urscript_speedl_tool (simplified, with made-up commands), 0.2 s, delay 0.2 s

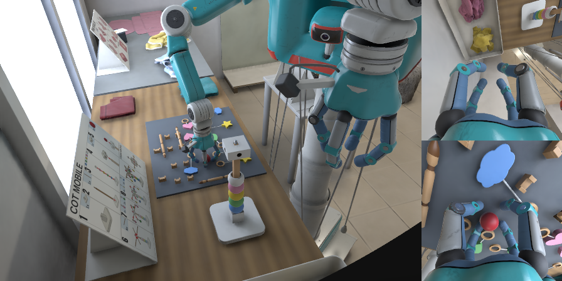R -64 751 838, 0 100 0, -6 0 100, 42, tips 0 -28 123, 27 0 123, 0 28 123, -28 0 123. L 165 276 313, 0 100 0, -73 0 68, 30, tips 0 22 123, 22 0 123, 0 -22 123, -22 0 123. Base. Camera 771, -4 62 78, 100 6 0

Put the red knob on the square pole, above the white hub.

right: speedl(in_tool([-0.025, 0.004, 0.000, 0.00, 0.00, 0.00]), a=5)
right: rq_move(160)
right: set_thumb([0.000, 0.005, 0.000])
right: set_index([0.000, 0.000, 0.000])
right: set_middle([0.000, 0.000, 0.000])
right: set_ring([0.000, 0.000, 0.000])
left: speedl(in_tool([0.000, 0.000, 0.000, 0.00, 0.00, 0.00]), a=5)
left: rq_move(194)
left: set_thumb([0.000, 0.000, 0.000])
left: set_index([0.000, 0.000, 0.000])
left: set_middle([0.000, 0.000, 0.000])
left: set_ring([0.000, 0.000, 0.000])
set_base([0.000, 0.000, 0.00])
